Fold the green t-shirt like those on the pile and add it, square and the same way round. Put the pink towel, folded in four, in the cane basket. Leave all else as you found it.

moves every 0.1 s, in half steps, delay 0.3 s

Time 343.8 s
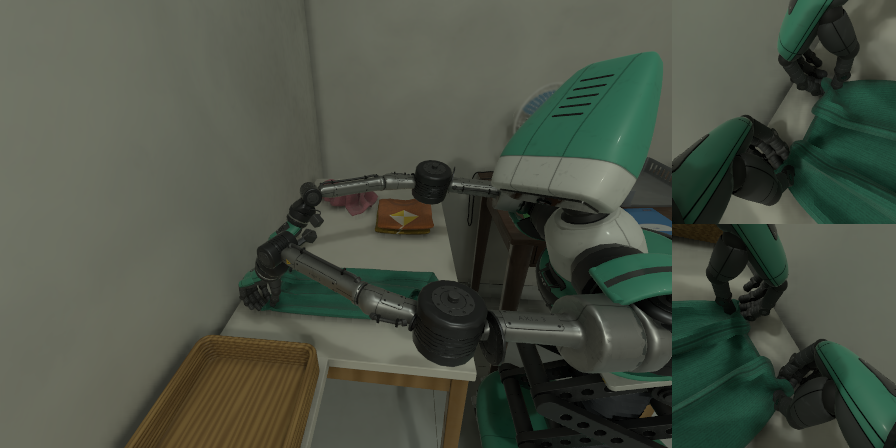C529 R457635437503600501406503466003t516542621i521559624m504562624r488560622l472562610e560590461 L450635401503600498576497436003t517457620i521440624m504439624r488440622l472438609e536594339

Ri500494499 Lm500502500r500502500l500502500
Lt500494498i500507498m500503499r500502500l500502500
Rt500506498i500493498r500499500 Lr500502500l500502500
Ri500493498m500498500l500499500 Lt500493498m500503499r500502500
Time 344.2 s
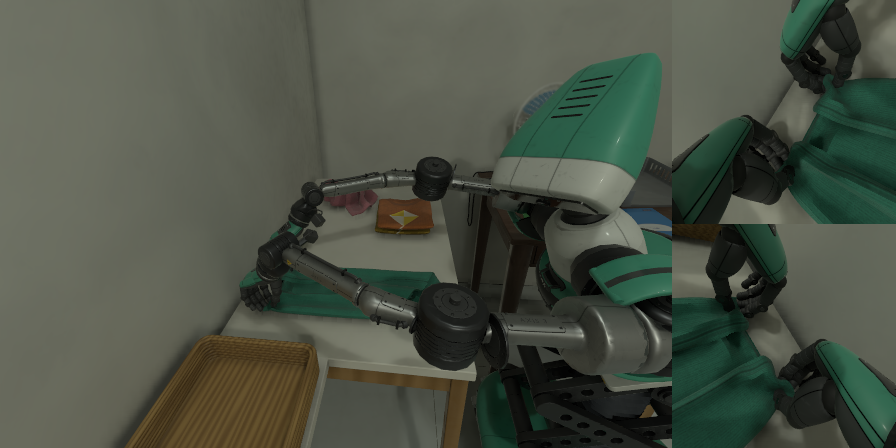C529 R458635437503600501406503466001t516543621i520559624m504559624r488557622l472559610e561588463 L451635401503600498576497436001t517457621i521441625m504441624r488442622l472441609e535594337

Rr500499500
Rt500507498i500492498r500499500l500498500
Rm501498500 Li499508498m501503500r500501500l500501500
R500496500r500499500 L502496498m501503499
R502488500t500508497i499492497m500497499r500499500 L502488498t500493497i500509497
R506474499500500502500i499491497r500498500l500499500 L504476498500500502500t500492497i500509497m500503499r500501500l500502500
R510460501498500504500m500497499 L510462497502500504500
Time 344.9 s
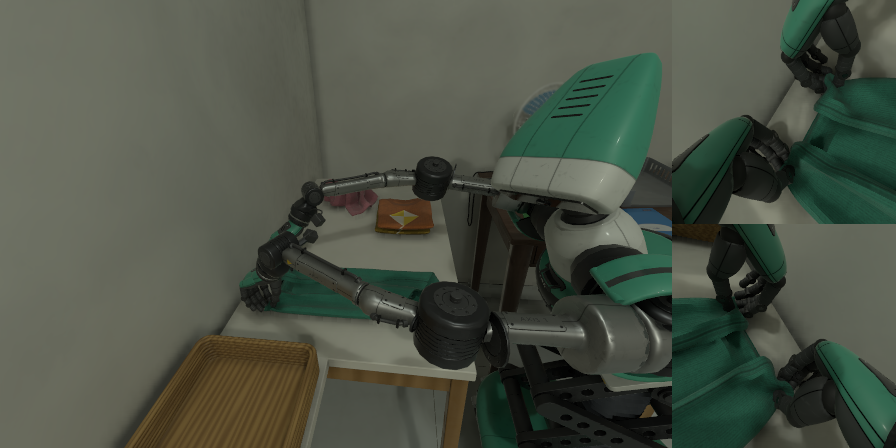C529 R458635437503600501406503466001t516542622i521558625m504559624r488555622l472557610e561588463 L451635401503600498576497436000t517457621i521441625m504443624r488445622l472443609e536593337

R514450500498500504500 L514450496505500505500
R518448498498500504500t500509497 L518446496i499509497m500503499r500501500
R522446495498500504500m500497499 L520446496502500504500t500491497
R526444495498500504500 L525444493502500504500
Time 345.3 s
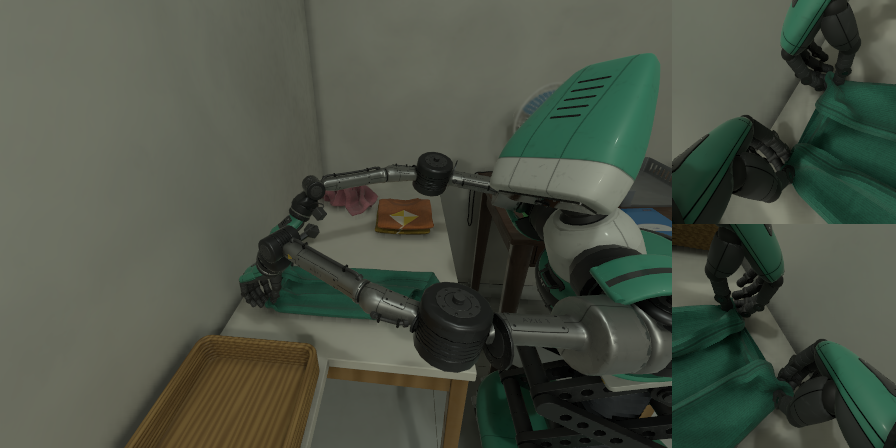C529 R459629438501600500406501466001t516542622i521558625m504558624r488553622l472556610e562585465 L452630400501600499576498436000t516457622i521442625m504444624r488446622l472445609e536592335

R530444495498500504500i499490497l500499500e526464529 L531442492504500504500
R534442494499500506500e528460533 L535444492504500504500i500510497m500503499
R538446494497500506500t500510497r500499500e534462534 L537446492504500504500r500501500
R540448493496500504500m500496499 L539448491502502504500m500504499l500501500
